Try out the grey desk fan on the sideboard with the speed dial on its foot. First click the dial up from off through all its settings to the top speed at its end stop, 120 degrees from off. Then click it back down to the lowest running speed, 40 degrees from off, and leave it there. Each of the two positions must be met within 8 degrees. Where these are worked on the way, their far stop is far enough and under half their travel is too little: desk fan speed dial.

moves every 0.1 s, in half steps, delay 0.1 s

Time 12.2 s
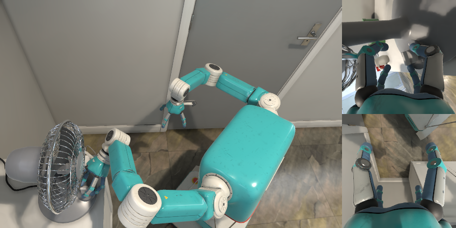C552 R534748430501600500440501420126t500427623i572500623m500572623r428500623e578717482 L451725327451553431464559572059t500536623i536500623m500464623r464500623e503673301

L503502503t500488500i488500500m500512500r512500500e495506503
L504502501t500499499i498500499m500502499r502500499
L504502499t500493496i490500495m500511495r512500494
Lt500485492i481500489m500519489r522500488
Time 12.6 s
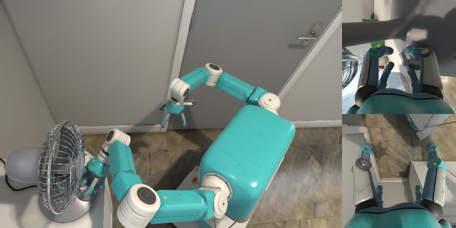C552 R534748430501600500440501420126t500427623i572500623m500572623r428500623e578717482 L451726328451553431464559572041t500529623i525500623m500475623r473500623e503673301

Lt500482492i478500488m500522488r524500488
Li486500493m500514493
L502498500i495500499m500504499r522500489
Li499500501
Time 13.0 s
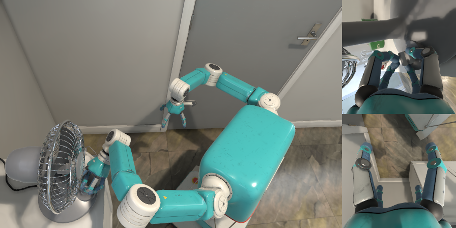C552 R534748430501600500440501420126t500427623i572500623m500572623r428500623e578717482 L451727328451553431464560572021t500527622i508500614m500493614r475500622e503674301

Lt500484493i498500500
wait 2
L502498499500510500500
L504498499500520502500
L504498499500528502500
L502498499500534500500
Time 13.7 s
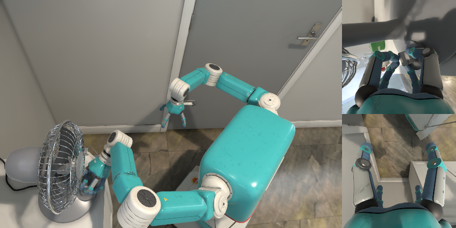C552 R534748430501600500440501420126t500427623i572500623m500572623r428500623e578717482 L451727328444553436471560575021t500527622i508500615m500492615r475500622e504674296

L504498499502538500500
L504498499502540500500
L504498499500540500500
L504498501500540500500
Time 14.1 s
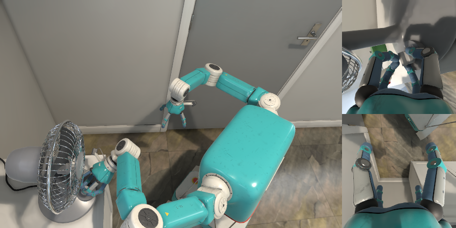C552 R534748430501600500440501420126t500427623i572500623m500572623r428500623e578717482 L451727328431553451489560580021t500527622i508500615m500492615r475500622e506678287

L504496501500540500500
L504496501502540500500
L504496501502540500500
L504496501502540500500
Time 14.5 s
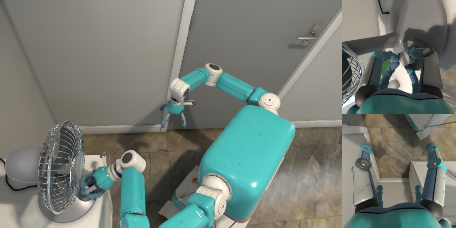C552 R534748430501600500440501420126t500427623i572500623m500572623r428500623e578717482 L451727328420553472512560579021t500527622i508500615m500492615r475500622e509689272

L504496501502540500500i498500498r523501489e532578444
L504494501501540502500r523501489
L506494501500540502500r523501489
L506494501500540500500i498500499r523501488
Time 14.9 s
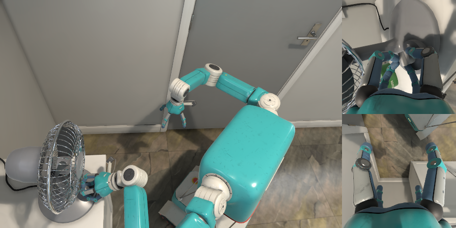C552 R534748430501600500440501420126t500427623i572500623m500572623r428500623e578718482 L451727328415553497534560572021t500527622i508500615m500493615r475500622e516706260

L504494501502540500500r523501488
L504494501502540500500r523501488
L504494501502540500500r524501488
L504494501502540500500r524501488
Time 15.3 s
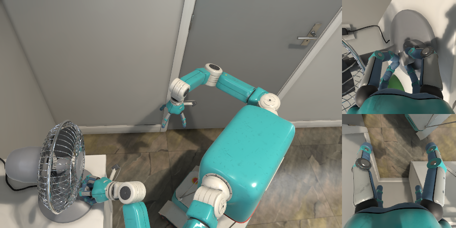C552 R534748430501600500440501420126t500427623i572500623m500572623r428500623e578718482 L451727328418553521554560559020t500526622i508500615m500492615r474500622e524719254

L504494501502540500500r524501488
L504494501502540500500r524501488
L504494501502540500500r524501488
L504494501502540500500r524501488
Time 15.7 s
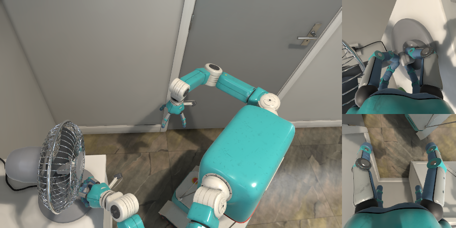C552 R534748430501600500440501420126t500427623i572500623m500572623r428500623e578718482 L451727329427553543569560541020t500526622i508500615m500492615r474500622e530725251

L503494503502540500500
L503494503502540500500
L504494501502540500500
L503494503502540500500
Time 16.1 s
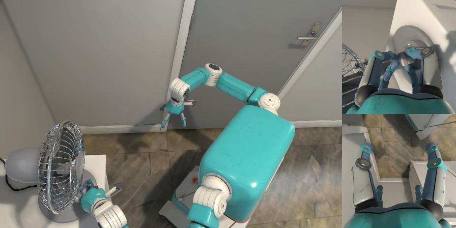C552 R534748430501600501440501420126t500427623i572500623m500572623r428500623e578718482 L451727329443553563577560520020t500526621i508500615m500492615r474500622e531728251

L503494503500540500500
L503494503500538500500
L503494503502532499500
L504494501502524499500
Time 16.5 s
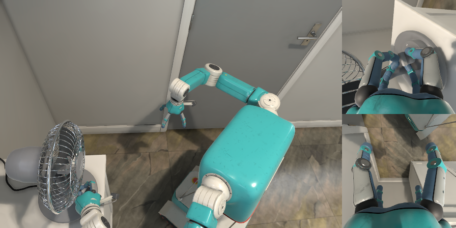C552 R533748430501600501440501420126t500427623i572500623m500572623r428500623e578718482 L451727329465553577579561495020t500526621i508500615m500492615r474500622e526731254

hold
L505492503500504500500
hold
hold
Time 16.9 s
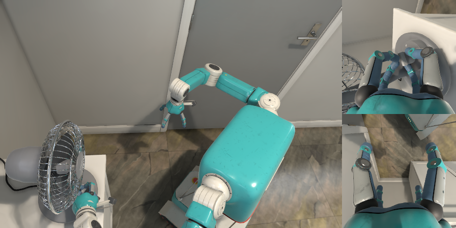C552 R533748430501600501440501420126t500427623i572500623m500572623r428500623e578718482 L451727329470553580579561489020t500526621i508500615m500492615r474500622e525731254

hold
hold
L505494503502494499500
L505494503502484499500e515494491
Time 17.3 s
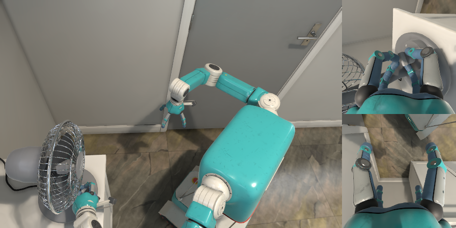C552 R533748430501600501440501420126t500427623i572500623m500572623r428500623e578718482 L451727329470553580579561489020t500526621i508500615m500492615r474500622e525730254

L505494503500474498500
L505494503500468498500
L505494503500464498500
L507494504502464499500
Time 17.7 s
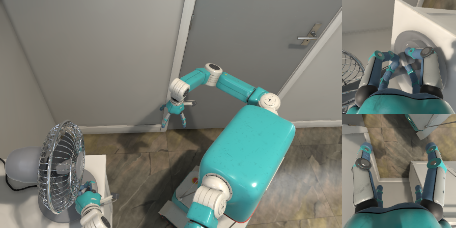C552 R534748430501600501440501420126t500427623i572500623m500572623r428500623e578717482 L451727329457553573580561503020t500526621i508500615m500492615r474500622e528729252

L507494504502464499500t500486495r525500487
L505494503502464499500
L505494503500464498500
L505494505502464499500
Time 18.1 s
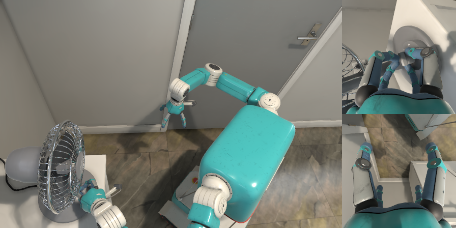C552 R534748430501600501440501420126t500427623i572500623m500572623r428500623e578717482 L451727329439553559576561524020t500526622i508500615m500492615r474500622e532726250

L505494505502464499500
L505496505502464499500
L505496505502464500500e482472506
L505496505502464500500
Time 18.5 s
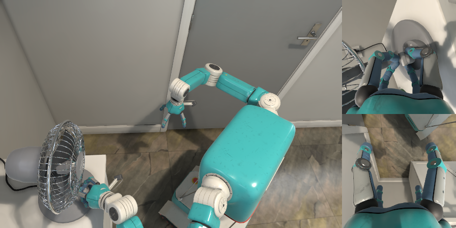C552 R534748430501600501440501420126t500427623i572500623m500572623r428500623e578717482 L451727329426553541567560543020t500526622i508500615m500492615r474500622e530722250

L505496505502464499500
L503496505502464499500
L503496505502464499500
L503496505502464499500
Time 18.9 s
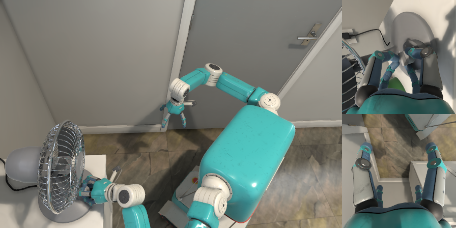C552 R534748430501600501440501420126t500427623i572500623m500572623r428500623e578717482 L451727329417553520553561559020t500526622i508500615m500492615r474500622e524715253

L503496505502464499500
L503496505502464499500
L501498504502462500500
L501498502502464500500
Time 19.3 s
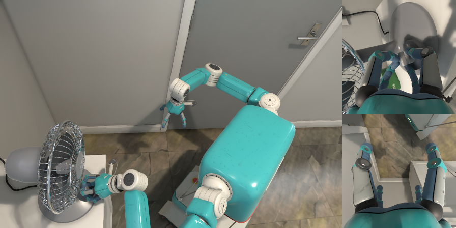C552 R534748430501600501440501420126t500427623i572500623m500572623r428500623e578717482 L451727328415553498536560571020t500526622i508500615m500492615r474500622e517705260

L501498502502470500500
L501498502502478500500
L501498502502488499500
hold
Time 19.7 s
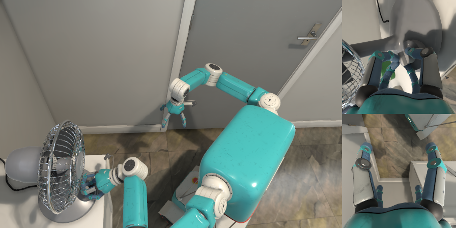C552 R534748430501600501440501420126t500427623i572500623m500572623r428500623e578717482 L451727328417552479518560578020t500526622i508500615m500492615r474500622e511693269

hold
hold
hold
L502496500t500489495r519499491
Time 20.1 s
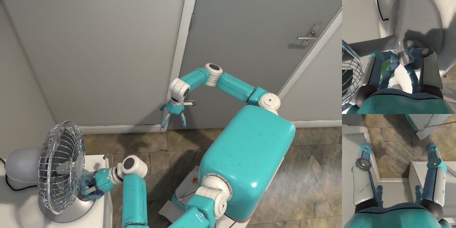C552 R534748430501600501440501420126t500427623i572500623m500572623r428500623e578718482 L451727328418553479518560578020t500526622i508500615m500492615r474500622e511693269

L502494500t500496499i499500500m500501500r507500498
Lt500501500i501500500m500499500r499500500
L502492500t500502500i502500500m500498500r498500500
L500492500t500503500i504500501m500496501r497500500
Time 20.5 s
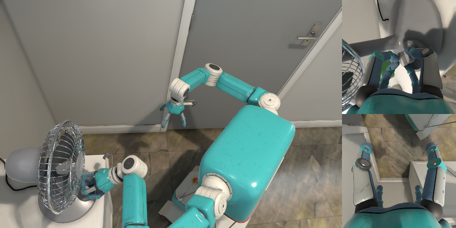C552 R534748430501600500440501420126t500427623i572500623m500572623r428500623e578718482 L451727328418553479518560578022t500527622i508500615m500492615r473500623e511693269

L500492500t500504500i504500501m500496501r496500500
L500490500t500512501i521500506m500478506r487500500
L502490499t500510501i524500507m500476507r487500500
L508492500i523500506m500477506r492500500
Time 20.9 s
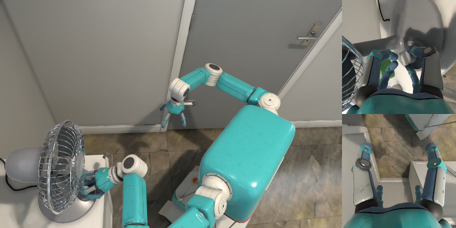C552 R534748430501600500440501420126t500427623i572500623m500572623r428500623e578717482 L451726329418553479518559578034t500533623i515500617m500485617r468500623e511693269

L514494501t500501500i512500503m500488503r499500500
L524492504t500507500i514500501m500486501r494500500
L535490509t500511500i515500500m500485500r490500500
L547486511i513500500m500487500r490500500
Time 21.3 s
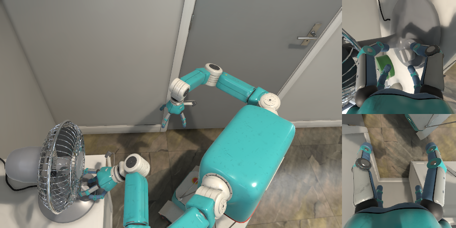C552 R534748430501600500440501420126t500427623i572500623m500572623r428500623e578717482 L455724329418553479518559578068t500542623i540500623m500460623r458500623e511693269

L552482513
L557482512i504500500m500496500
L555482511t500501500
L545486511
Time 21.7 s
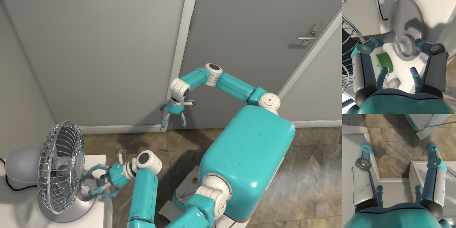C552 R534748430501600500440501420126t500427623i572500623m500572623r428500623e578717482 L466721332418553479518559578086t500550623i550500623m500450623r450500623e510689271

L531490508
L516494504
L506496499
hold
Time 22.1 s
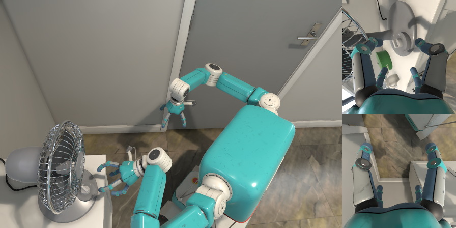C552 R534748430501600500440501420126t500427623i572500623m500572623r428500623e578717482 L472720334418553479518559578087t500550623i550500623m500450623r450500623e510687273

hold
hold
hold
hold
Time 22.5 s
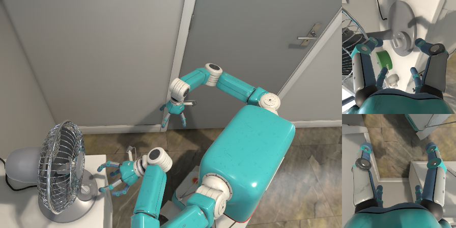C552 R534748430501600500440501420126t500427623i572500623m500572623r428500623e578717482 L472720334418553479518559578087t500550623i550500623m500450623r450500623e510687273

hold
hold
hold
hold
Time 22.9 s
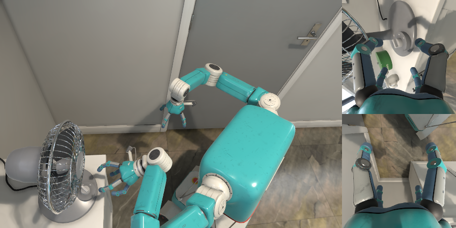C552 R534748430501600500440501420126t500427623i572500623m500572623r428500623e578717482 L472720334418553479518559578087t500550623i550500623m500450623r450500623e510687273

hold
hold
hold
hold
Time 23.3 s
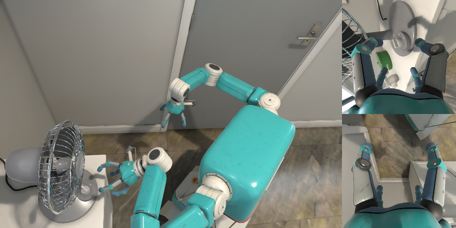C552 R534748430501600500440501420126t500427623i572500623m500572623r428500623e578717482 L472720334418553479518559578087t500550623i550500623m500450623r450500623e510687273

hold
hold
hold
hold
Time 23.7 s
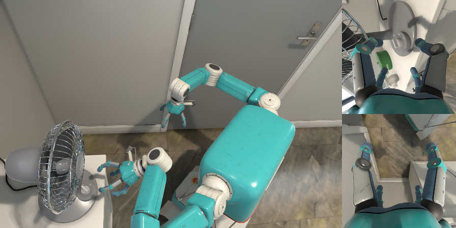C552 R534748430501600500440501420126t500427623i572500623m500572623r428500623e578717482 L472720334418553479518559578087t500550623i550500623m500450623r450500623e510687273

hold
hold
hold
hold
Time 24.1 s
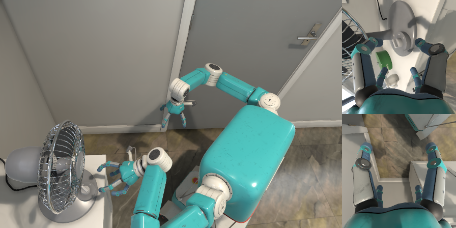C552 R534748430501600500440501420126t500427623i572500623m500572623r428500623e578717482 L472720334418553479518559578087t500550623i550500623m500450623r450500623e510687273

done
